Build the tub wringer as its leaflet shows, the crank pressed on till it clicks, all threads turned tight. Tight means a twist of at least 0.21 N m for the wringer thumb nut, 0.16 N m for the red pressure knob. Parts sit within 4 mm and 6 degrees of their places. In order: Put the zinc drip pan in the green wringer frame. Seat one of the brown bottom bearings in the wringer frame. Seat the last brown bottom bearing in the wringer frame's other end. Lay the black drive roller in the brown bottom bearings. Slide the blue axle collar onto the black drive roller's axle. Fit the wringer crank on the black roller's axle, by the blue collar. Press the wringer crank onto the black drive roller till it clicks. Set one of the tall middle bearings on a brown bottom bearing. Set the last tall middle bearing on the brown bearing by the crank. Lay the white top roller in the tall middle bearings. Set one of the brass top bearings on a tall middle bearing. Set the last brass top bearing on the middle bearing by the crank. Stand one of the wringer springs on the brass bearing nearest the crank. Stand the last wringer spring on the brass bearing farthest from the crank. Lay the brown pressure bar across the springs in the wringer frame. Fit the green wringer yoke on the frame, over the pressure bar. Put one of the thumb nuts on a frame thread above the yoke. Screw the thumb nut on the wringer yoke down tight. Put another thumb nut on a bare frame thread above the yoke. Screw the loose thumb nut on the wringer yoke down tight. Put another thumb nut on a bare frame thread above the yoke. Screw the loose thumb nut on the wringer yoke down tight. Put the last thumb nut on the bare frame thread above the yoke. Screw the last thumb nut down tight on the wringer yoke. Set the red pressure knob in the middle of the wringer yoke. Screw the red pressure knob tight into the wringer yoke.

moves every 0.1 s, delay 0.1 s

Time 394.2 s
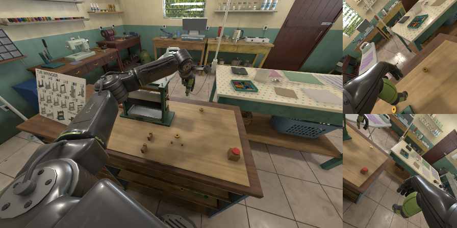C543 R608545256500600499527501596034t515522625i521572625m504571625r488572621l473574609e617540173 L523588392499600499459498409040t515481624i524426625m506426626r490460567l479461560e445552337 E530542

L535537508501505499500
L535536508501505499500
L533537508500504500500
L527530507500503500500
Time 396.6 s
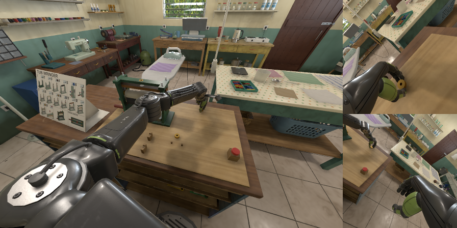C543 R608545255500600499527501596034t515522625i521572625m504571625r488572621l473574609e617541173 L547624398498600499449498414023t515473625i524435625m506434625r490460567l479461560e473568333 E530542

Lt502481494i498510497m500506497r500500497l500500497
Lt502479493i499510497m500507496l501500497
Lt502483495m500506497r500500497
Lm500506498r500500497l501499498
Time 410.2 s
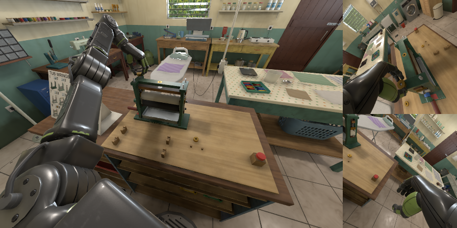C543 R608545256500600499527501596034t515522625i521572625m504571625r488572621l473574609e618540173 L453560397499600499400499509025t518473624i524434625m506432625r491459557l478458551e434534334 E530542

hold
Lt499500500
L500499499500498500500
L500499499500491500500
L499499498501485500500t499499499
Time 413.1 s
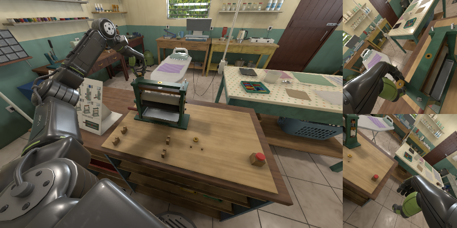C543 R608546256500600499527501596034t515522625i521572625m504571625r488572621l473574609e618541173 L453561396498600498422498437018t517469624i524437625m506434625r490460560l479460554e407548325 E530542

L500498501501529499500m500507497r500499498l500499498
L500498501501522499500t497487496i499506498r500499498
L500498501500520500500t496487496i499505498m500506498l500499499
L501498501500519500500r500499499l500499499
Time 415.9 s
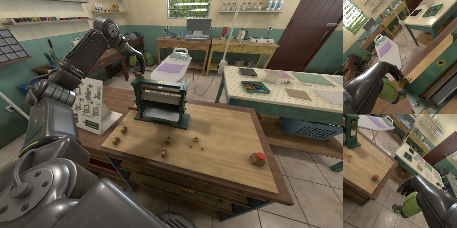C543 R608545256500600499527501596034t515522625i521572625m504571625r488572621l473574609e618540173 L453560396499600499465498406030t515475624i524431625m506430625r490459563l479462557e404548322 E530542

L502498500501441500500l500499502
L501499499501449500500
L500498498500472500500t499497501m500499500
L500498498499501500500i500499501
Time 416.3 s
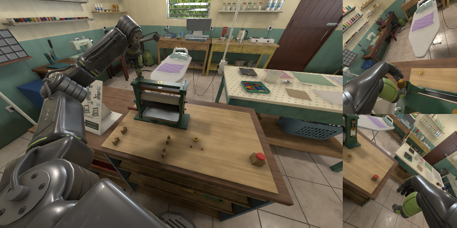C543 R608545256500600499527501596034t515522625i521572625m504571625r488572621l473574609e618540173 L453561397500600500544500410026t516472624i523430625m507433626r491460566l479461559e413546328 E530542

L499499498499531500500t500499499i500501500m500503499
L498500498499550500500t501489496i500506499m500509497r500500497l500499498e470505482
L497499498500558500500t502482493i499510497m499512496l501500497
L499498499500559500500t502477492i499511497m499513495l501500497
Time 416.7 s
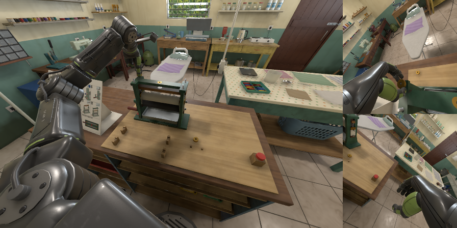C543 R608545256500600499527501596034t515522625i521572625m504571625r488572621l473574609e618541173 L453561396499600499513499401022t516470624i523431625m507433625r491460566l479461559e407547325 E530542

L500498500500557500500t501475490i499511497m499515494r500500497l501500498
L500498500500555499500t500473488i499512496m500516493l500500498
L500498500500553499500t500472487m500516493r499500497l500500498
L500498500500552499500t500474489i498510497m500515494r499500497l500500498
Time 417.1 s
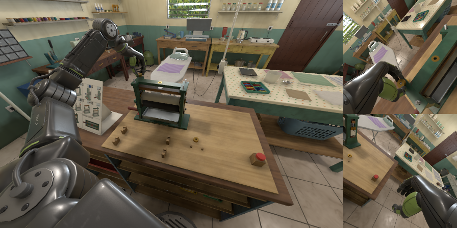C543 R608546256500600499527501596034t515522625i521572625m504571625r488572621l473574609e618541173 L453561396498600499434498425018t517468623i524435624m506435625r491460562l479461556e405548323 E530542

L501498499500541499500t499476490i498508498m499514494l500499498
L501498499500528499500t499477491r500499497l500499498
L501498499500520500500t498479492i499507498m500512495l500499498
L501499499500519500500t498480492r500499498l500499498
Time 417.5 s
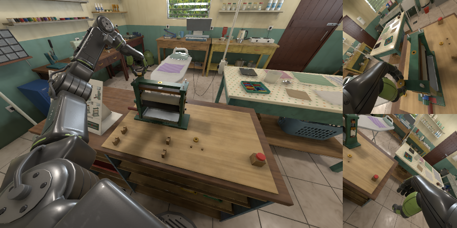C543 R608546256500600499527501596034t515522625i521572625m504571625r488572621l473574609e618541173 L453561397500600499403499475018t517468623i523434624m505435625r490460559l479460553e417545329 E530542

L501499499500519501500t497481493i500506498m500511496r500499499
L501499499500519501500t497482494
L502499499500514501500t499491497i500503499m500505498
Lt501500500i499500500m501500500r500501500l500500501
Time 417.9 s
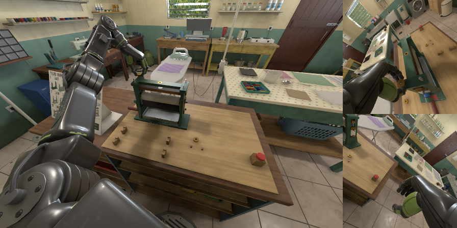C543 R608546256500600499527501596034t515522625i521572625m504571625r488572621l473574609e618541173 L453561397500600499400500503019t517468623i524435624m506435625r490459557l478459551e429538333 E530542

Lt501502500i499497501m500497500
Lt500502500i500496501m500496500
L500499498
L500499498500500500500i500501500
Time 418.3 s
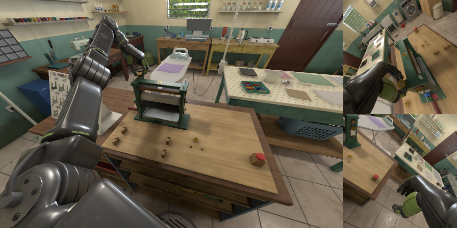C543 R608546256500600499527501596034t515522625i521572625m504571625r488572621l473574609e618541173 L453561397499600499400499509025t518472624i523432625m506432625r490460557l478459552e433536334 E530542

L499499499500496500500
L499498499500488500500t500499499
L499498498500484500500t500498499
L499499497500483499500e470516491
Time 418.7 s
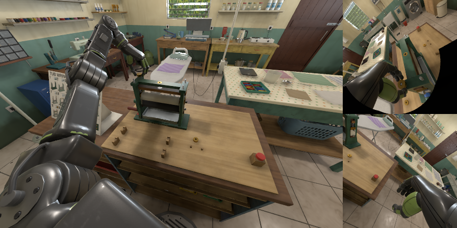C543 R608546256500600499527501596034t515522625i521572625m504571625r488572621l473574609e618541173 L453561397499600499400499501026t517473624i523433625m506431625r490460557l478459552e428539333 E530542

L500499498500483499500
L500499498500483500500
L500498498501482500500
L500498499501470500500
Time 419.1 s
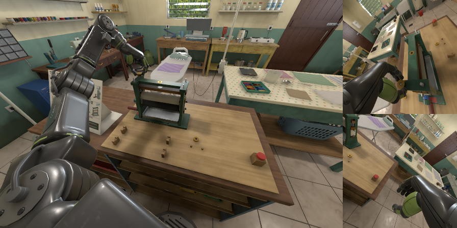C543 R608545256500600499527501596034t515522625i521572625m504571625r488572621l473574609e618540173 L453560397499600499403499476025t517472623i523433625m506431625r490460557l478459552e417544330 E530542

L500499499500456500500
L500499498500449499500
L501498497500447499500e482500487
L501498498500446500500i500501499
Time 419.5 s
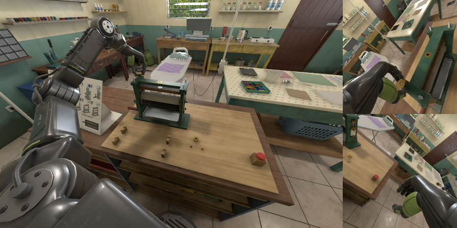C543 R608545256500600499527501596034t515522625i521572625m504571625r488572621l473574609e618540173 L453560397499600499432498426025t517472623i523433625m506431625r490460557l478459552e406548323 E530542

L501498499500443500500t500500501
L501499499500442500500i500502499
L501499500501441500500
L501499499501446500500t498498500i501497501m500504500r500500509l501502508e534490519
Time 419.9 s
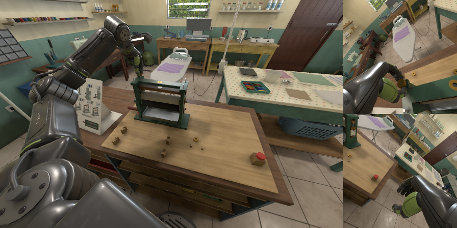C543 R608545256500600499527501596034t515522625i521572625m504571625r488572621l473574609e618540173 L453560396499600499509499400025t517472624i523433624m506431625r490460557l478459552e407546324 E530542

L500499498500457500500i500496501
L500498498499466500500t498502500m500504500e525488510
L501500499499470500500t500496499i500502500m500501499l500500501e522476506
L500499499500477500500t501482495i499510498m500508497r500500498l500500498e516471502
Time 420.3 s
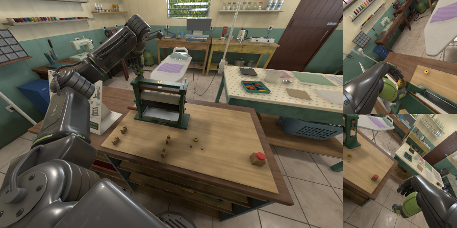C543 R608545256500600499527501596034t515522625i521572625m504571625r488572621l473574609e618540173 L453560396500600499569500427025t515471624i523430625m506433625r490460566l479461560e419543330 E530542

L499498498500488500500t503469488i498516496m499515494r500500497
L499497498500510500500t504468485i498515495m499518492r500500497l501500497e490493494
L498498498500536500500t503474490i499512497m499516494r500500497
L498498498500553500500t501481493i499509498m500513495r500500497l501499497
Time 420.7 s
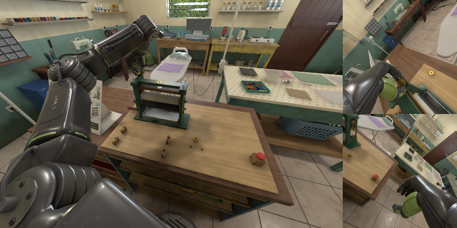C543 R608545256500600499527501596034t515522625i521572625m504571625r488572621l473574609e617540173 L453561396499600499579500438018t516467623i523434624m506433625r490460563l479461557e421535329 E530542

L498498498500559500500t500479492i499510497m500513495r500500497
L499498499500560500500t499478491r500500497l500500498
L499498499500558500500t498478491r500499497l500500498
L499498499500556499500t498480493i499509498m500512496l500500498
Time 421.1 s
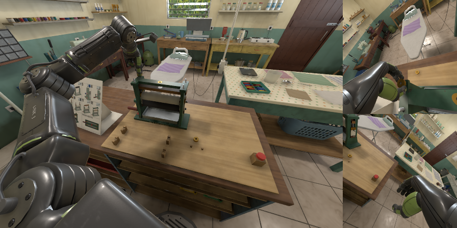C543 R608545256500600499527501596034t515522625i521572625m504571625r488572621l473574609e618540173 L453561396499600498508499400018t518467623i524435625m506434625r490460560l479460554e406540322 E530542

L499498499500554499500t498481493i499508498m500511496r500499498l500499498
L499498500501553499500t498482493e505499504
L500498500500552499500t498483494i499507498r499499499l500499499
L500498500500551499500t498484494i499506498m500510496l500499499
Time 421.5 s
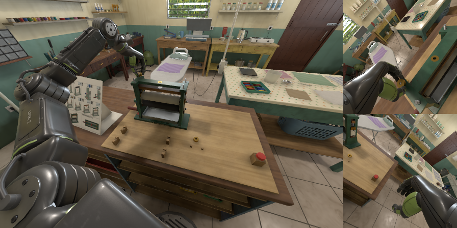C543 R609545256500600499527501596034t515522625i521572625m504571625r488572621l473574609e618540173 L453561396499600498434498425018t517467624i524435625m506434625r491459557l479459552e403543321 E530542

L501498500501541499500r499499499
L501498499501529499500t497484494r500499499
L501498499500521500500t498481493r500499499e525489511
L501498499500519501500t498480493i499507498m500510496
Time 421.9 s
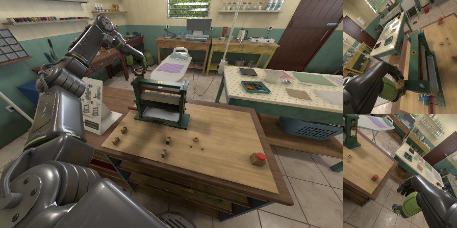C543 R608545256500600499527501596034t515522625i521572625m504571625r488572621l473574609e618540173 L453561397500600499403500476018t517468623i524435624m506434625r490458556l478458551e414540328 E530542

L501498500500519501500m500511496
L501499500500519500500
L501499499500513500500
hold
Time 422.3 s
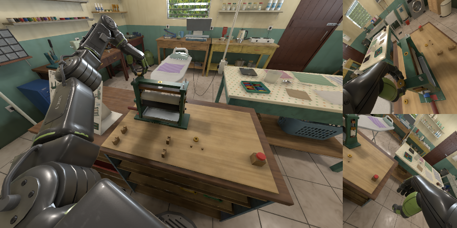C543 R608545256500600499527501596034t515522625i521572625m504571625r488572621l473574609e618540173 L453561397500600499400500504018t516468623i524435624m506434625r490457556l478458551e429535332 E530542

L501498499500501501500
hold
hold
Lt497482494i499506499m500509497
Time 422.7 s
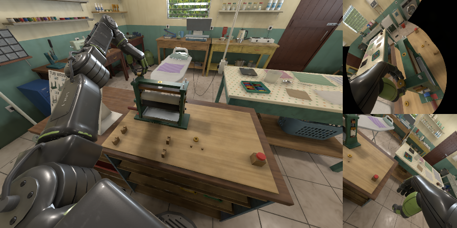C543 R608545256500600499527501596034t515522625i521572625m504571625r488572621l473574609e618540173 L453560397500600499400500509018t516468624i524435624m506434625r490457556l478458551e433533333 E530542

Lt499492498i499502500m500504499
Lt500501500i500499500m500499500
Lt500502500i500497500m500498500
L501499499t500503500i500496500m500496500
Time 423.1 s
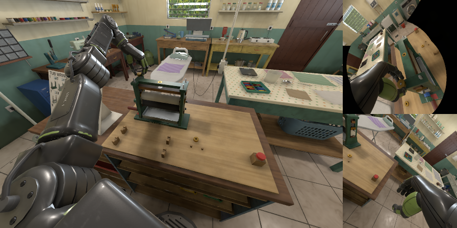C543 R608545256500600499527501596034t515522625i521572625m504571625r488572621l473574609e618540173 L453560397500600499400500509021t517470624i524434625m506433625r490457556l478458551e433533333 E530542

Li500497500m500497500
Li500501500m500499500
hold
hold
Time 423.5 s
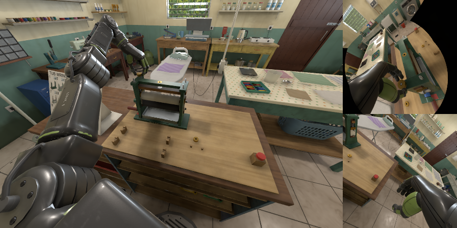C543 R608545256500600499527501596034t515522625i521572625m504571625r488572621l473574609e618540173 L453560397499600499400500509026t517473624i524432625m506430625r490457556l478458551e433533333 E530542

L499499499500495500500
L499499499500489500500
L499499498500485500500
L499499497500483500500
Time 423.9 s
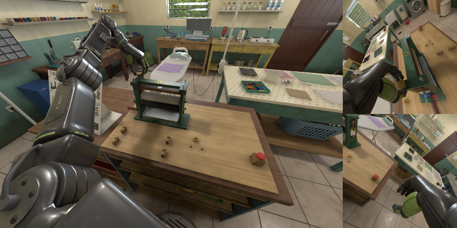C543 R608545256500600499527501596034t515522625i521572625m504571625r488572621l473574609e618540173 L453560397499600499400499498026t517473624i524433625m506431625r490457556l478458551e426535332 E530542

L500498498501483500500t499501500r500500501l500500501
L500498498501483499500
L500499499500483499500
L500499499500473500500t500501500i500499500r500501502l501502502e475503486
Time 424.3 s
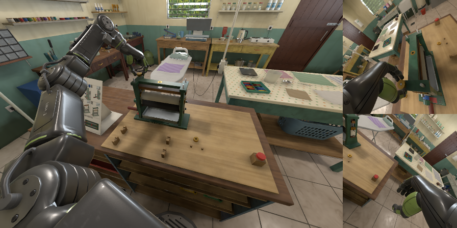C543 R608545256500600499527501596034t515522625i521572625m504571625r488572621l473574609e618540173 L453560397499600499404499473026t516474624i524433625m506431625r490457557l478458552e414540328 E530542

L500499499500459500500t500501500l501502503
L499498497500451500500t500501500i500498500l501501503
L500498497500450500500m500499500r500500502l500500503
L502498498501449500500t499501500i500499500l500500503
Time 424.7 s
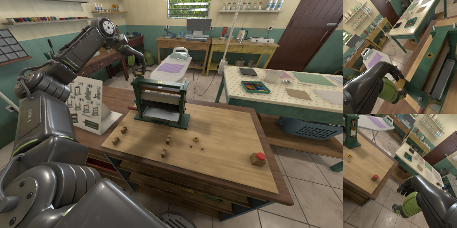C543 R608545256500600499527501596034t515522625i521572625m504571625r488572621l473574609e618540173 L453560396499600498436498423028t516475624i524431625m506431625r490458559l479460555e404542321 E530542

L502499499501446500500r500500502l500500502
L502499499500444499500r500500502l500500502e513489508
L502499500500443499500t500501500m501500500
L501499500500442500500t500496500i500504500m501505500r500501505l501501502
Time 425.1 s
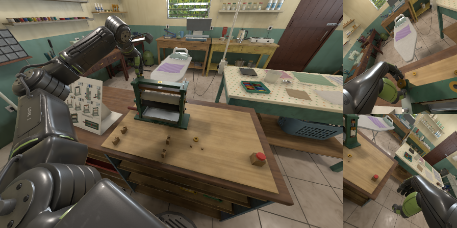C543 R608545256500600499527501596034t515522625i521572625m504571625r488572621l473574609e618540173 L453561396500600499511499401030t515475624i524431625m506430625r490458562l478460557e404540321 E530542

L500499499500441501500l501501502
L500499499499444501500i500504500m500505500r500501503e546484519
L501499499499464501500t500497500i500503500m500501499
L500498498499491501500t501490498i499504499m499506498r500500499l500500499
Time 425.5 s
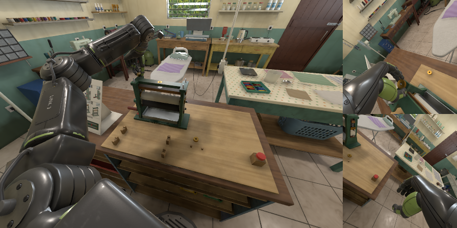C543 R608545256500600499527501596034t515522625i521572625m504571625r488572621l473574609e618540173 L453560397500600500580500440023t515472624i524435625m507433626r490460566l479461560e419534329 E530542

L499499497499522500500t502479493i498510497m499513495r500500497l501500497
L498499497500546499500t503473489i498513495m499517493
L498498497500557499500t501477491i498512496m500515494r500500497l501499497
L498498497500559500500t499478492r500500497l501500497
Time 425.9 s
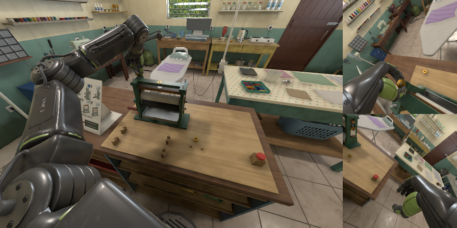C543 R608545255500600499527501596034t515522625i521572625m504571625r488572621l473574609e618540173 L453561396500600499550500413017t518468623i524436625m506435625r490460563l479461557e414535326 E530542

L499498498500559500500t497480493e471510482
L499498498500557500500t497482494i499510497m500512496r500500497l500500498
L499498499500555499500t496484494l500500498
L499498499500553499500t496485495i499508498m499511496r500499497
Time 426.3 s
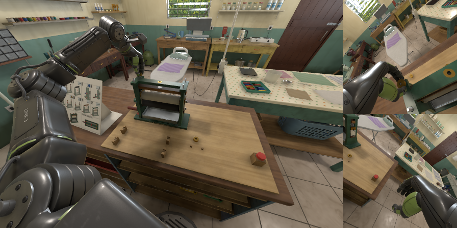C543 R608545256500600499527501596034t515522625i521572625m504571625r488572621l473574609e618540173 L453561396498600499468498405018t517468624i524436625m507434626r490460560l479461554e402540320 E530542

L498498499500552499500t497486495i499507498l500499498
L498498500500552499500t497487496i499506499m499510497
L499498500500547499500t497488496r499499498
L500499500500534499500l500499499
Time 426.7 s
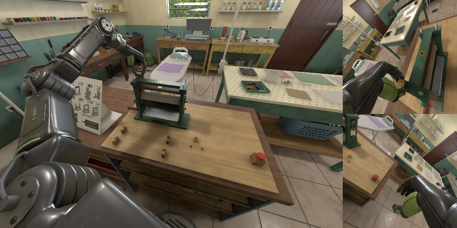C543 R608545256500600499527501596034t515522625i521572625m504571625r488572621l473574609e618540173 L453560397499600499411498454018t516469624i524437625m506434626r490459557l479460552e406541323 E530542

L500499500500524499500t496489496i499505498m501508496r499499499
L499499500500519500500t496489497i499503499m501507497r500498499l500499499
L499499500500518500500t496490497
L499499500500519500500t496488497i499504499l500499500
